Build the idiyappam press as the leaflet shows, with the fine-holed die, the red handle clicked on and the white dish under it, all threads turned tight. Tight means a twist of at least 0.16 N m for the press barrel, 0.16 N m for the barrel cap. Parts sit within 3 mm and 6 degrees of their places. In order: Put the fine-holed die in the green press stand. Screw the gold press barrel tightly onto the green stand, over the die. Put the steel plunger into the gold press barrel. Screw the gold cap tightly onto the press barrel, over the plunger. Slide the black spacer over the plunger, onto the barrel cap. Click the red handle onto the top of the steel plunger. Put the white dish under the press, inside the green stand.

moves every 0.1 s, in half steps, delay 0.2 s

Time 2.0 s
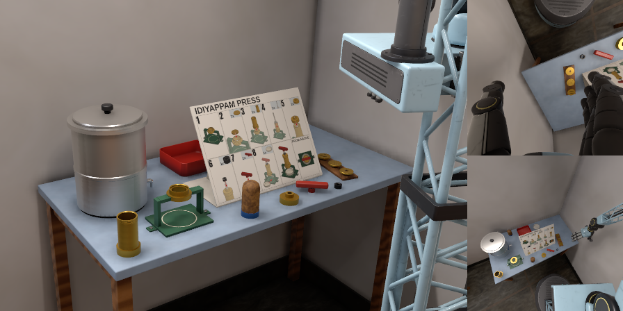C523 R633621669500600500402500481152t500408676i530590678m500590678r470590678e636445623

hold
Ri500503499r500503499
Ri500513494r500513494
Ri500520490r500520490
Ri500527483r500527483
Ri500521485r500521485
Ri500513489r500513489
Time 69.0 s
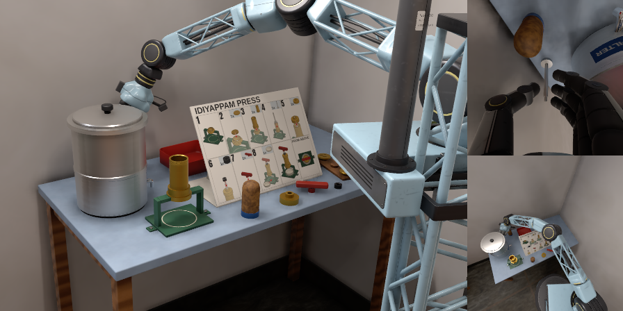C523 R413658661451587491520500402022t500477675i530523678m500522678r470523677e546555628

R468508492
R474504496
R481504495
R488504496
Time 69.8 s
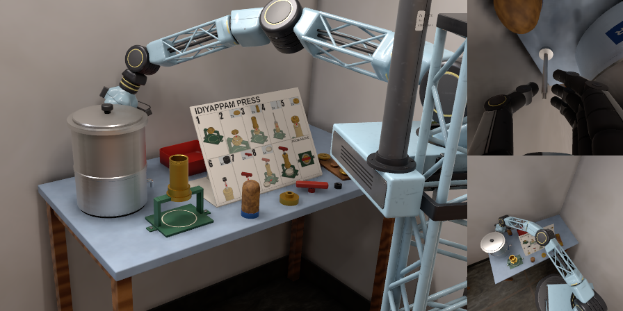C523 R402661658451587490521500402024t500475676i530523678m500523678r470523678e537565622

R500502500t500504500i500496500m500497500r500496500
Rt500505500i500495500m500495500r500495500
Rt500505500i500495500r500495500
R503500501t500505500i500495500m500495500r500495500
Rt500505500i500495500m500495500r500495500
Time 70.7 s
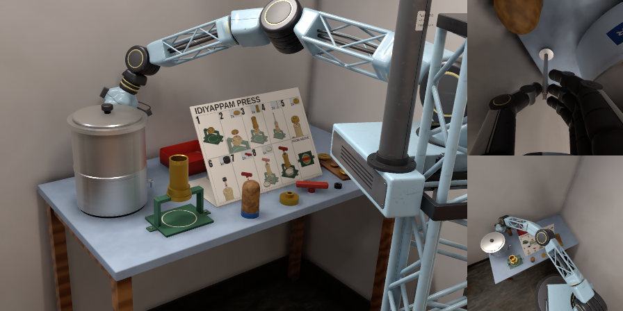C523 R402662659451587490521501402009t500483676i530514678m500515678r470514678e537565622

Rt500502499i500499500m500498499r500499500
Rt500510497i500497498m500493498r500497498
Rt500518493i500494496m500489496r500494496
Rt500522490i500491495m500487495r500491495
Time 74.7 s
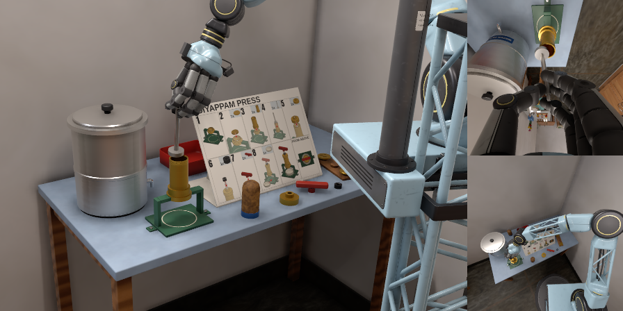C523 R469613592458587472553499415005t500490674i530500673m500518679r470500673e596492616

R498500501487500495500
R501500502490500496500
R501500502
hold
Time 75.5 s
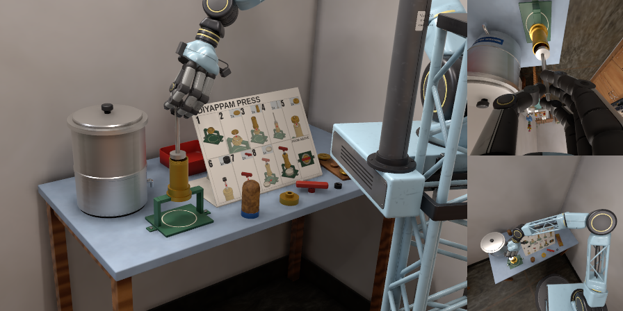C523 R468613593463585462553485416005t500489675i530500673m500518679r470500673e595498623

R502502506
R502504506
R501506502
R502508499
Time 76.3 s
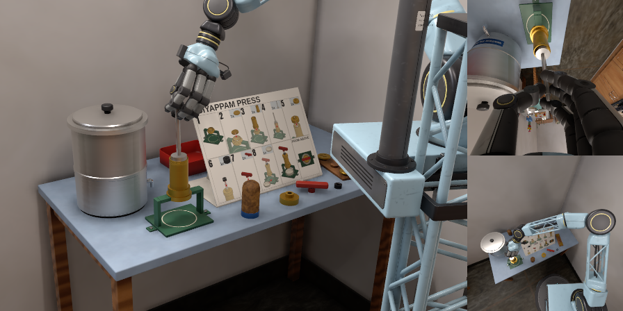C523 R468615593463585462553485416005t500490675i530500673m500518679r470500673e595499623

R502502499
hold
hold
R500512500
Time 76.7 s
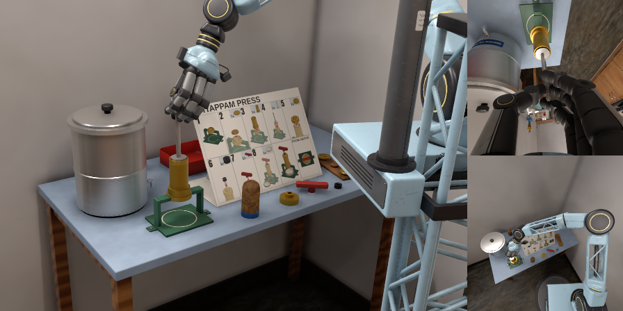C523 R468616593463585462553485416005t500490675i530500673m500518679r470500673e594500624

R499524498
R499536498t500512495i500499500m500475489r500499500
R500542500
R502546499
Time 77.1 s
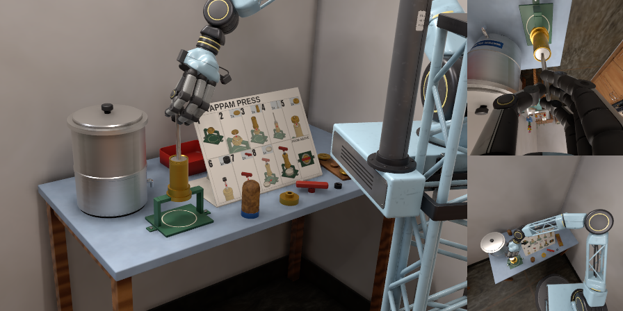C523 R469618593463585462553486416005t500490675i530500673m500518679r470500673e593501625

R502548499
R502546499
R502540499
R500530500
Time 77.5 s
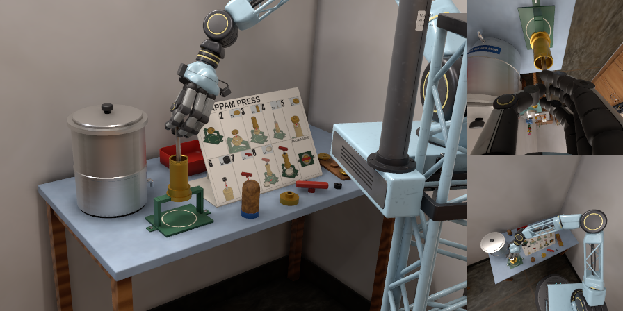C523 R468628593463585462553485416005t500490675i530499673m500518679r470499673e590506627

R500522500
R500516500
R502510499
hold
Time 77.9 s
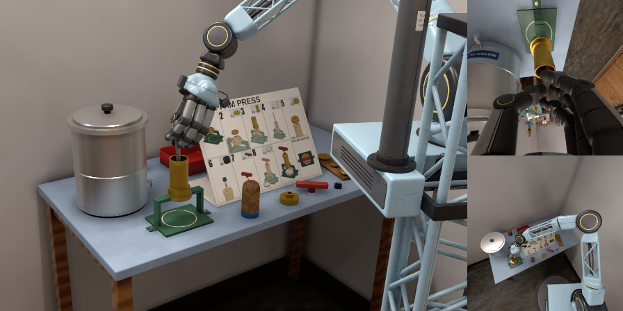C523 R468635593463585462553485416005t500490675i530499673m500518679r470499673e588510629

hold
hold
R500498500
hold
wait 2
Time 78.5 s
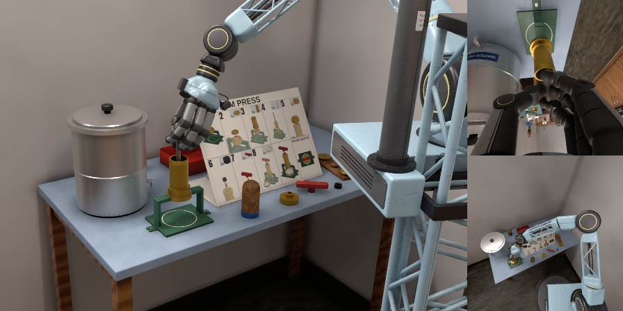C523 R469636593463585462553486416005t500489675i530499673m500518679r470499673e588510630

R500500500t500510496m500478490
R498502501t500504499m500490497
Rt500499500m500500501
Ri500501500m500501500r500501500
Rt500499500i500502500r500502500
Rt500499500m500500499
Rt500497500i500503500m500501499r500503500
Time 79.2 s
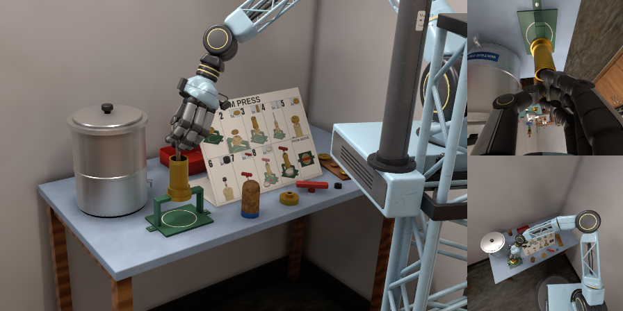C523 R468636593463585462553485416008t500488675i530499673m500520680r470499673e588510630

Rt500493500i500509502m500505499r500509502
Rt500489500i500516503m500508498r500516503
Rt500489501i500518504m500507500r500518504
Ri500513503m500503500r500513503
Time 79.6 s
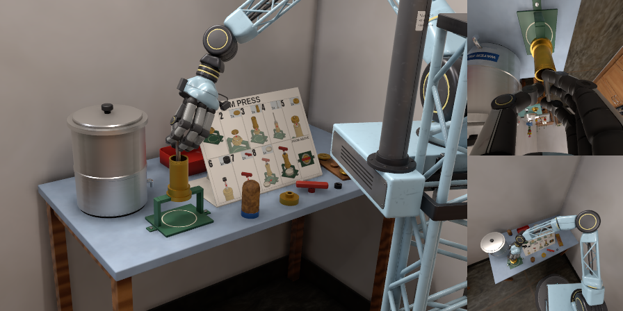C523 R468636593463585462553485416013t500485675i530504674m500522679r470504674e588510630

Ri500508502m500499501r500508502
R502496499i500504501m500498500r500504501
R502472499503498501500t500495500i500506500m500502500r500506500
R502448499506498504500t500492500i500509500m500506500r500509500
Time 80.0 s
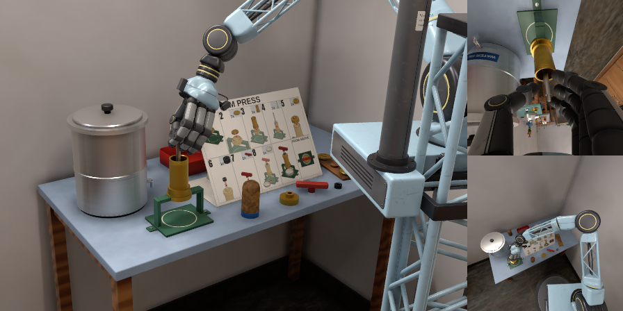C523 R468636593463585462553485416029t500476676i530520678m500528678r470520678e588510630

R502440499508500503500t500489500i500511500m500510500r500511500
R504446500508500503500t500488500i500511500m500511500r500511500
R515456505507498501500t500488500i500511500m500511500r500511500
R533464512510494498500t500488500i500511500m500511500r500511500
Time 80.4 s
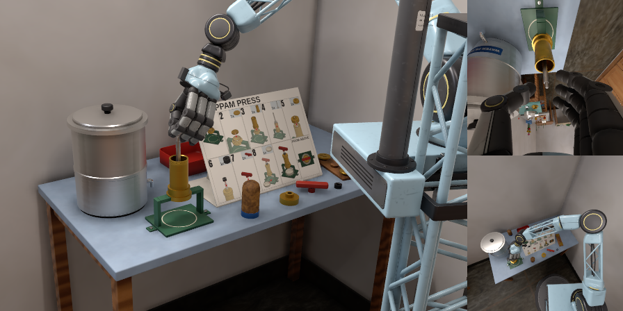C523 R469628593462586465553490416040t500468676i530530678m500532679r470530678e591504626

R557478522513490495500t500489500i500511500m500510500r500511500
R577498529516488491500
R593530535517488489500m500502500
R593552537518486486500e516476480
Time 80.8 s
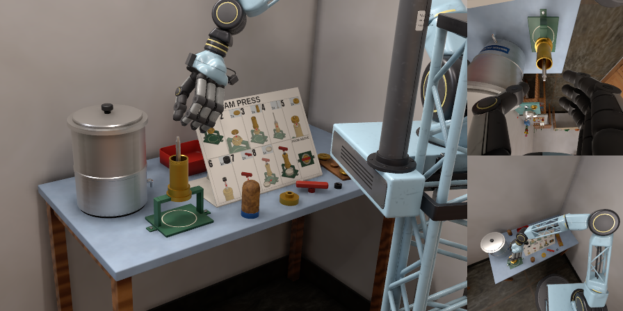C523 R475620596464589471557496418067t500455676i530543678m500545679r470543678e597495620

R591568536515486485500e502488488
R588576535513488484500
R587582533513488484500
R585582532514488486500
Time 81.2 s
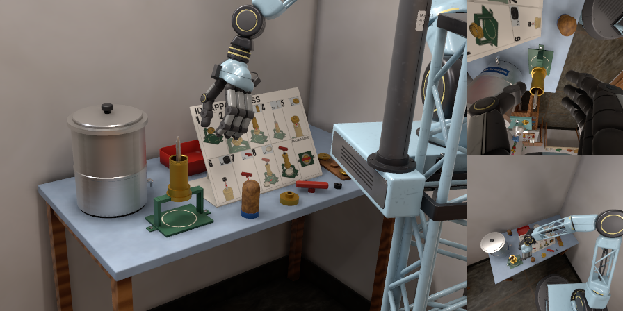C523 R493628603473594478563500423073t500451676i530547678m500548679r470547678e602491617

R584582530512490486500
R585584532512490486500
R585584532512490488500
R582582531514490488500
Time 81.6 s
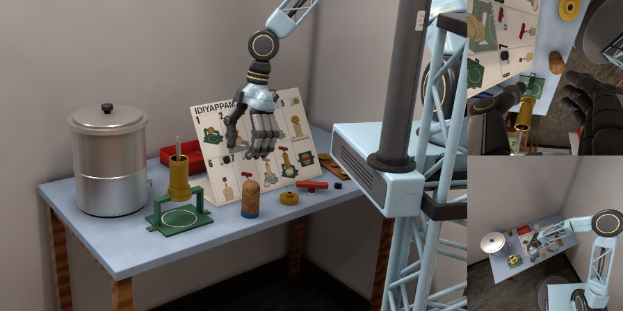C523 R514648611485598485571500429073t500451676i530547678m500548679r470547678e600493619

R582578531512490488500
R580576530511492489500
R572566528511494491500
R559554523510494494500
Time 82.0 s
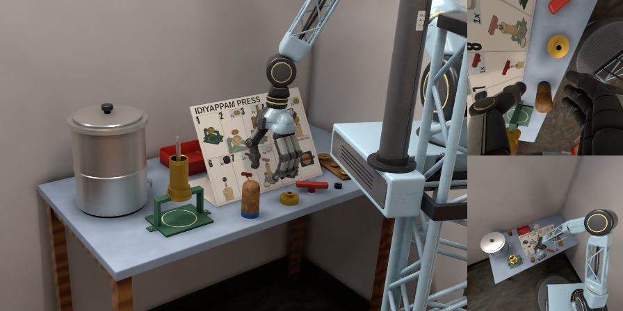C523 R532666618494600493576500435073t500451676i530547678m500548679r470547678e594497621

R546540516507496495500
R534530514505496496500
R516516508
hold
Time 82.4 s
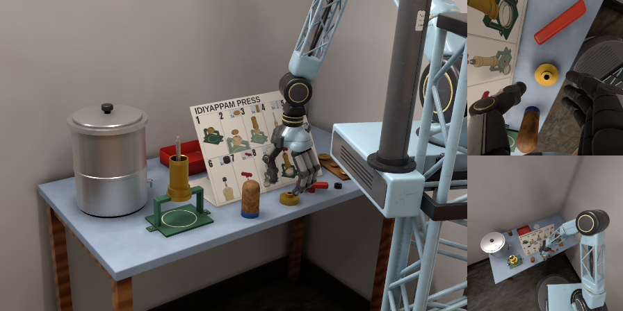C523 R544677623498600498579500438073t500451676i530547678m500548679r470547678e586500621

hold
hold
R500502500t500504500i500497500m500496500r500497500
R498506501t500503499i500498500m500498499r500498500
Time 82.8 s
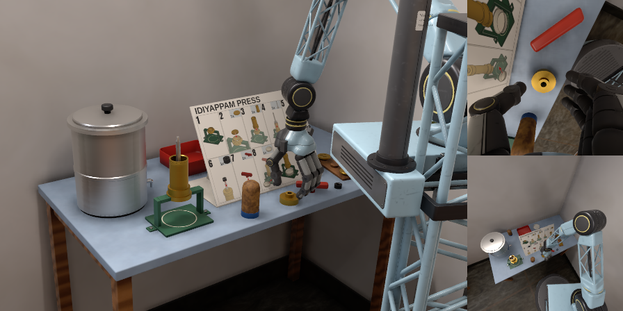C523 R547680624500600500579500439073t500451676i530547678m500548679r470547678e583501621

R498510501502500499500t500510499i500495500m500495499r500495500e478506494
R498512501t500502500i500498500m500498500r500498500e475506493
R498510501t500506500i500496500m500496500r500496500e481506497
R499510503499502498500t500497500i500499500m500500501r500499500e485508500
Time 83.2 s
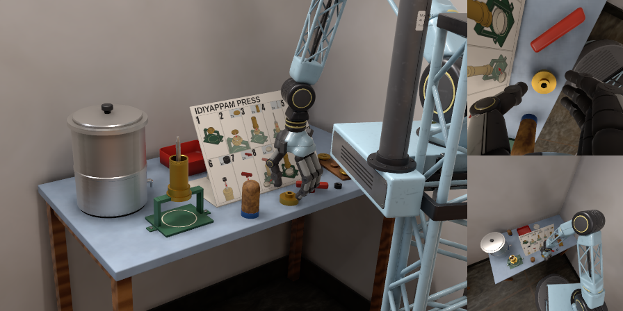C523 R547681625500600500579500439068t500453676i530546678m500545678r470546678e581502620

R499510503i500501500m500501500r500501500e485508500
R500512500t500497500i500501500r500501500e486508502
R500512500e487508501
R500512500e487508499
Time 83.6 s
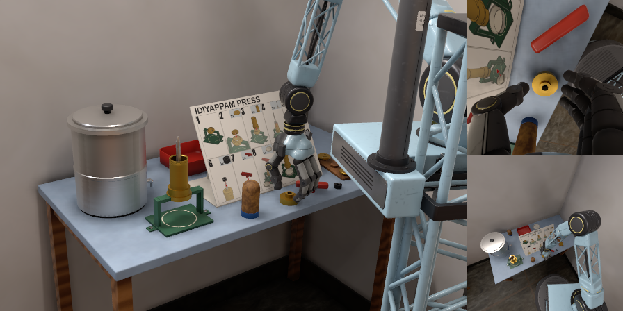C523 R547684625501600500579499438064t500456676i530543678m500543678r470543678e578503620

R499510498e487506499
R500510500e487506499
R501510502e487506499
R500508500e488506498
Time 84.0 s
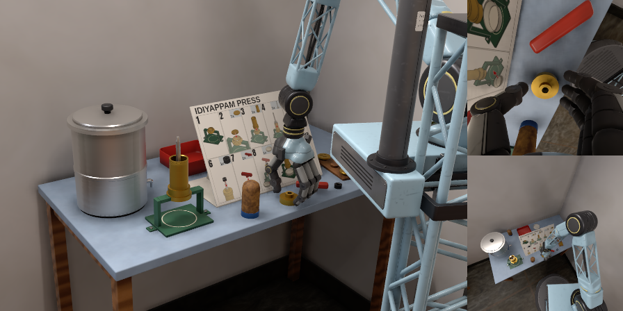C523 R547687625501600500579499438065t500455676i530543678m500544678r470543678e575505620

R500506500e488504498
R500508500e491506499
R500508500e491506499
R502506499e493504499
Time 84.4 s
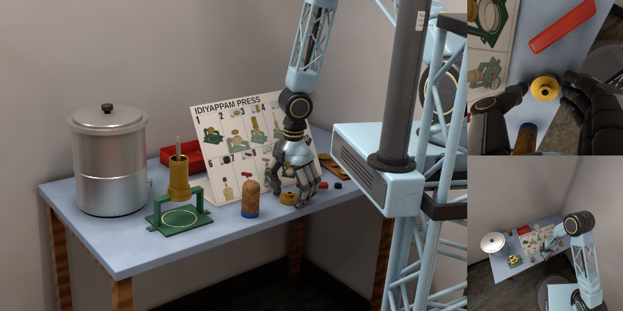C523 R547688625501600500579499439065t500455676i530543678m500544678r470543678e573506620

R500500500
hold
hold
hold
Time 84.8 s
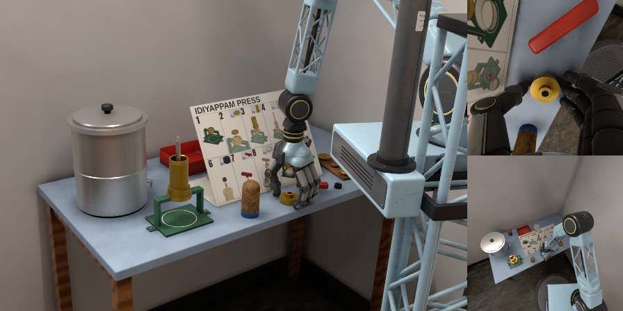C523 R547689625501600500579499439065t500455676i530543678m500543678r470543678e572507620

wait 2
Rt500501500i500499500m500499500r500499500
R502498499500498500500t500505500i500495500m500495500r500495500
Rt500508500i500492500m500492500r500492500
Rt500511500i500489500m500489500r500489500
Rt500501500i500499500m500499500r500499500
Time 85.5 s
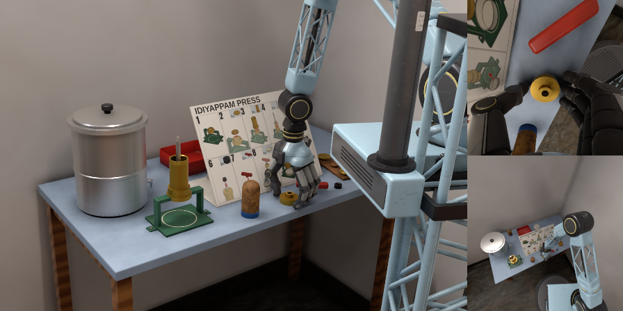C523 R547689625501600500579499439061t500457676i530541678m500541678r470541678e572507620

Rt500506499i500499499m500498499r500499499
Rt500512497i500497499m500493498r500497499
Rt500518495i500493498m500490498r500493498
Rt500515496m500489498
Rt500516496i500493499m500483497r500493499
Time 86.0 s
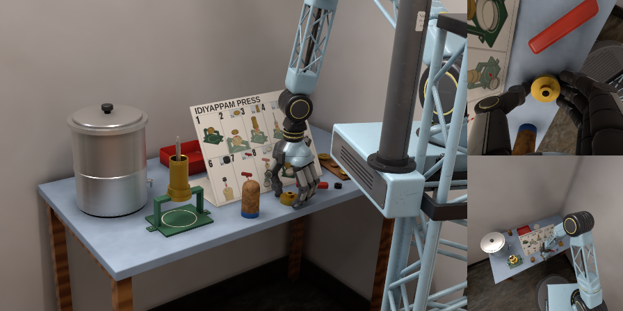C523 R547689625501600500579499439053t500462675i530535677m500539678r470535677e572507620

R501498502m500481497
R500482500t500515497i500496500m500480497r500495500
R497462497t500516496i500497500m500479496r500494499
R484440492i500496499m500478495
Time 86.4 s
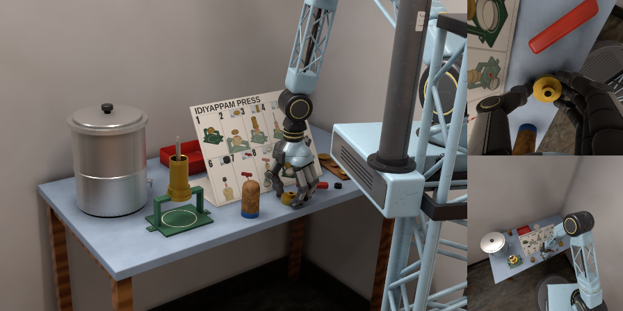C523 R547689625501600500579499439051t500466675i530527676m500541678r470529676e573507620

R469428487500498500500
R450422478500496500500
R434420471500496500500
R423422467500496500500
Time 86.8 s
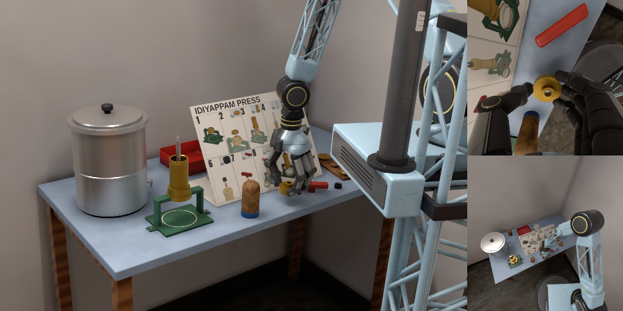C523 R543678623501600500580500440051t500466675i530526676m500540679r470528677e581499618

R419426467500494500500
R416428466498490501500
R414430466498488501500
R414432466498486501500
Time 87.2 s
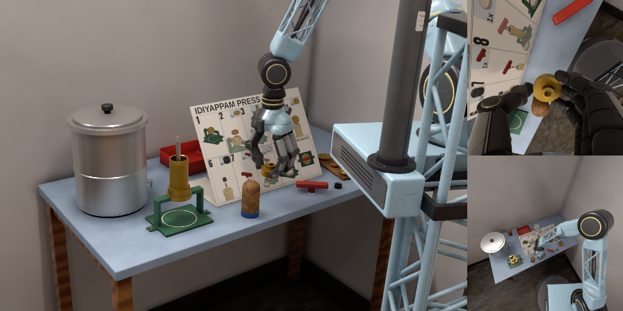C523 R528661617501600501582500442051t500466675i530525676m500540679r470528677e585491611

R414432465498482501500
R413430463498480501500
R414432465501480502500
R414434465501480502500
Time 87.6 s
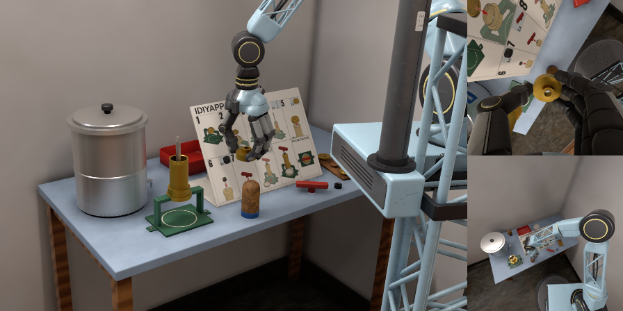C523 R510646609501600501588499452051t500466675i530525676m500540679r470527677e584488607

R411436463498478501500
R408444462498478501500e463510489
R409454464500476500500
R414466465500478500500
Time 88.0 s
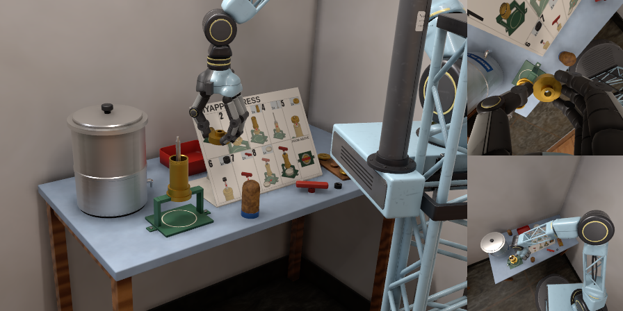C523 R491631601501600501594500466051t500466675i530525676m500540679r470527677e579487604

R425480471500480500500
R444496480501484502500
R459502485501488502500
R477502492
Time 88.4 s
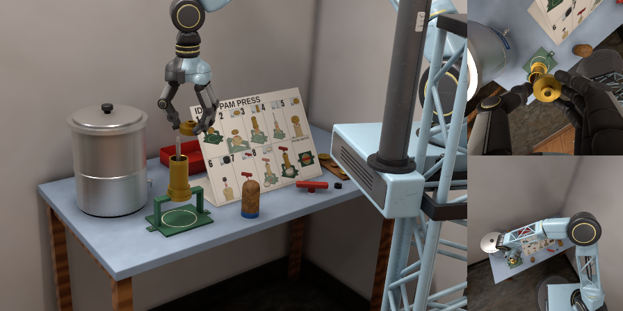C523 R473624593501600500598499482051t500466675i530525676m500540679r470527677e569492603

hold
hold
hold
hold
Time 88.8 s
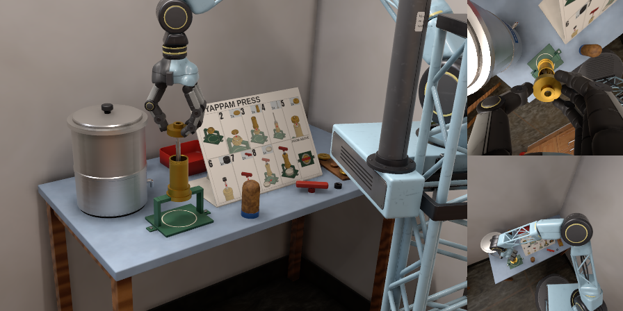C523 R467624591501600501599499487051t500466675i530525676m500540679r470527677e565495603

R500500500
R500504500498500501500
R500506500
R500508500
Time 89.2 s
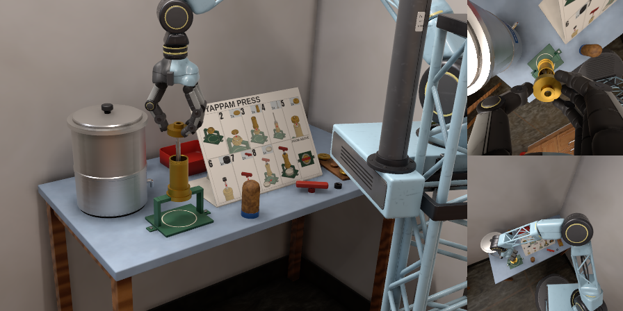C523 R467624591500600501599500487051t500466675i530525676m500540679r470527677e565495603

R502508499
R502510499
R500510500
R500508500
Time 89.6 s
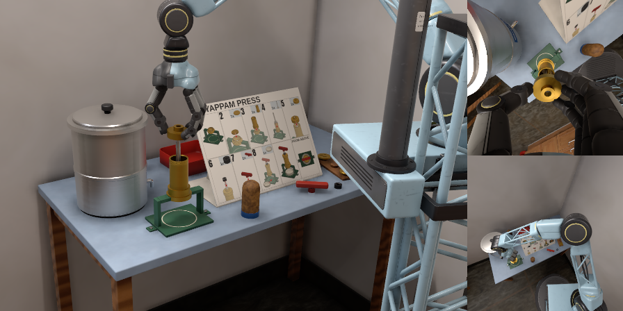C523 R467627591500600500599500487051t500466675i530525676m500540679r470527677e564496604

R500508500
R503508501
R503510501
R500510500
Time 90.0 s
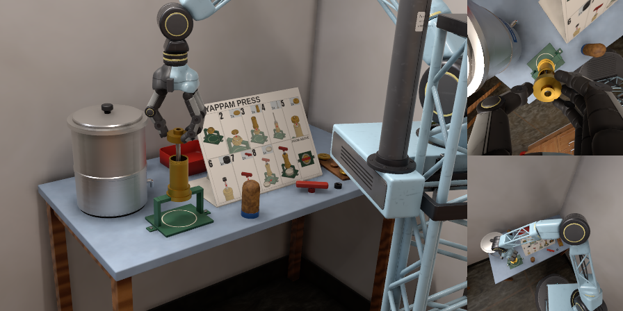C523 R467629591500600500599500487051t500466675i530525676m500540679r470527677e563497604

R499510498
R499510498
R502510499
R502510499
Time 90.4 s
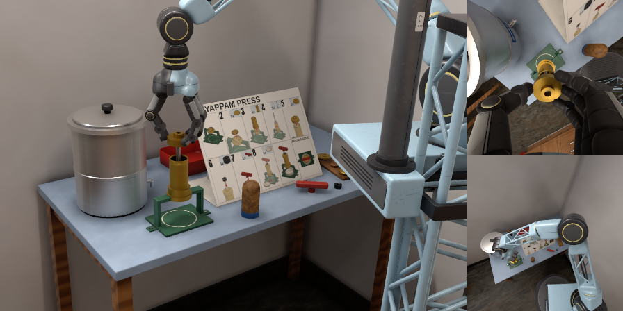C523 R467631591500600500599500487051t500466675i530525676m500540679r470527677e562498605

R500510500
R500510500
R500510500
R502508499
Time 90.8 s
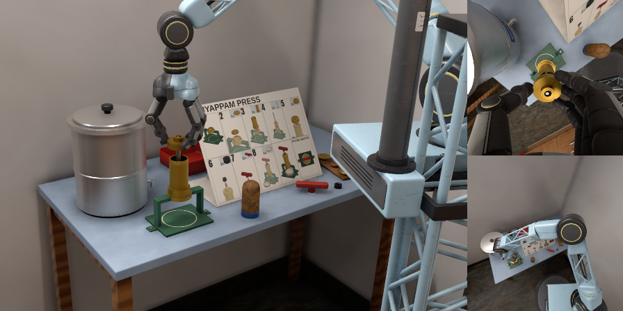C523 R467633591500600500599500487051t500466675i530525676m500540679r470527677e561499605

R503508501
R501510502
R500510500
R500510500t500515497i500498500m500477495r500494498
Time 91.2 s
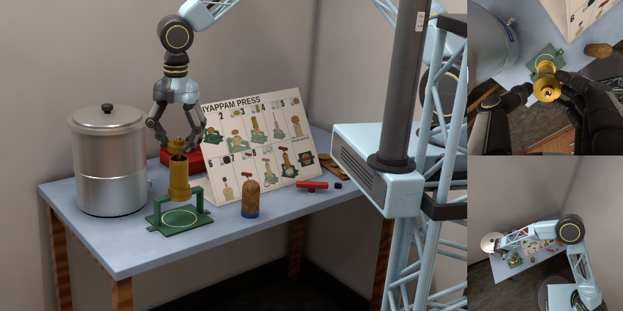C523 R467636591500600500599500487051t500466675i530525676m500540679r470527677e561500606

R502510499
R502510499
R500510500
R500510500
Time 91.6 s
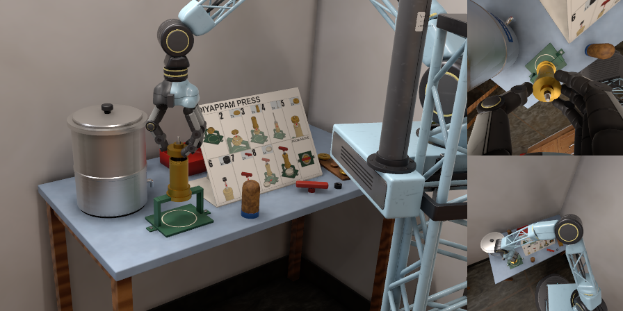C523 R467639591500600500599500487051t500465676i530525676m500539679r470526676e560501606

R500510500
R500508500
R500508500
R503506501
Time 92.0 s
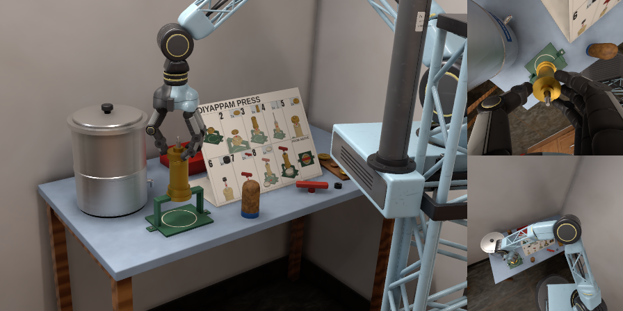C523 R467641591500600500599500487051t500465676i530525676m500539679r470526676e558503607

R501506502t500517496r500497500
R500508500
R498506501
R501498502
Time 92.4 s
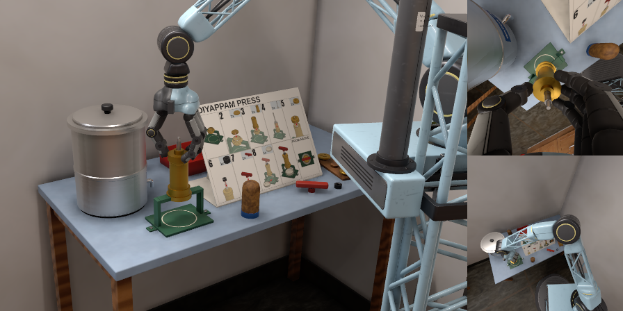C523 R467643591500600500599500487051t500466676i530525676m500540679r470527676e558503607

hold
hold
hold
hold
hold
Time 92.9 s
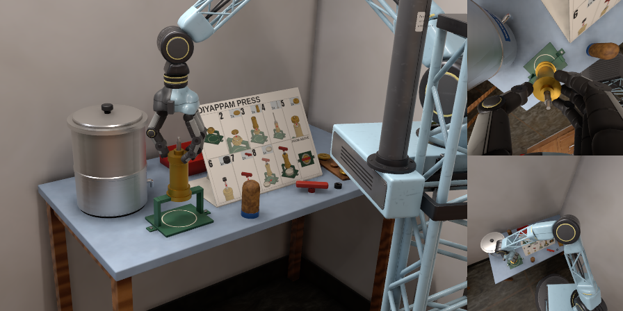C523 R467643591501600500599499487051t500466676i530525676m500540679r470526677e558503607

R499500503501516502500t500515496i500500499m500479495
R499500503501534502500i500501500
R500498504501550502500t500514496r500497499
R502500504501564502500
R502500504503576501500i500499500
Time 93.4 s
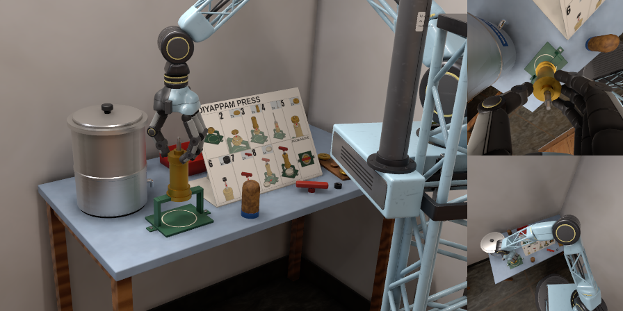C523 R467643591500600500596500471051t500466676i530525676m500540679r470527677e557502606

R502498504503582501500
R502498504501582502500
R502498504501582502500
R503498503502584499500
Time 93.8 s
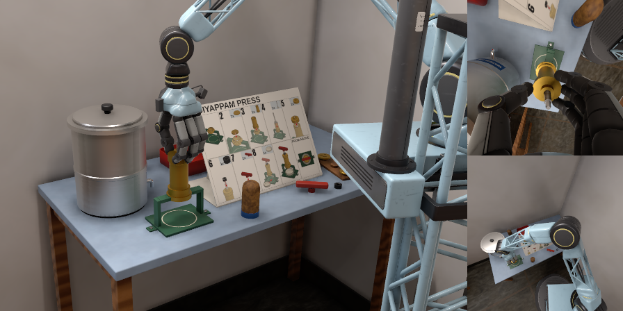C523 R468643591500600500566500425051t500466676i530525676m500540679r470527676e555498599

R503498501502584499500
R503498501503584501500
R503498501503582501500
R503498501502582499500
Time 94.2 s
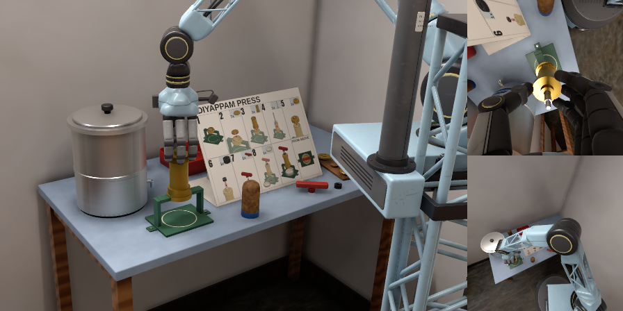C523 R468643591500600499518499402051t500466676i530525676m500540679r470527676e553494591

R503498501500582500500
R502498499503582501500
R502498499502582499500
R500498500502584499500
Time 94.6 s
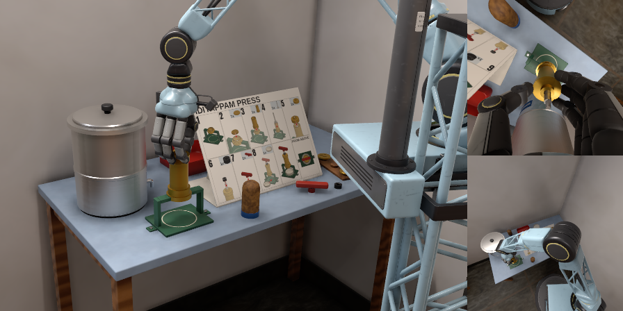C523 R469643591500600499452499412051t500466676i530525676m500540679r470527676e550491584

R500498500502582499500e482490451
R499496498502582499500
R499498498500582500500
R499498498500582500500t500516496
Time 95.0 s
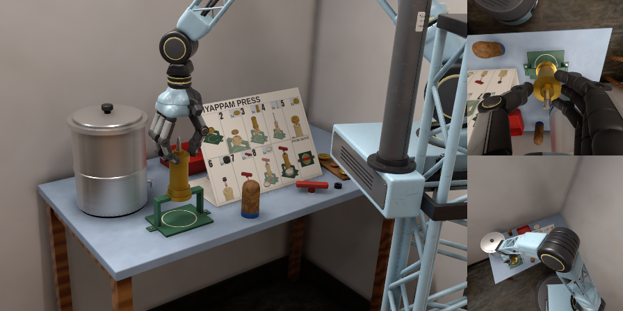C523 R469643591500600500410500456051t500465676i530525676m500540679r470526676e547489575

R499496498502582499500
R497496499502582499500
R497496499500582500500
R497496499500582500500
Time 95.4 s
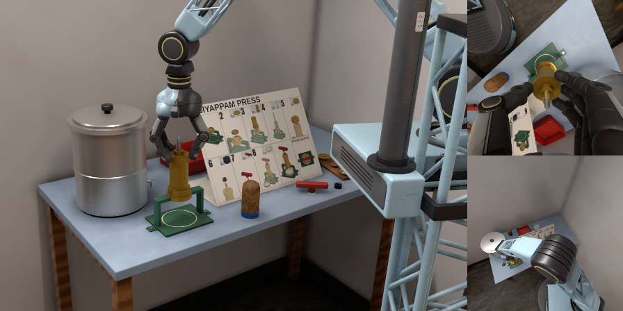C523 R469643590500600500401500515051t500465676i530525676m500539679r470526676e544488567

R496496500500582500500
R496496500502582499500
R496496500500582500500
R496496500500582500500
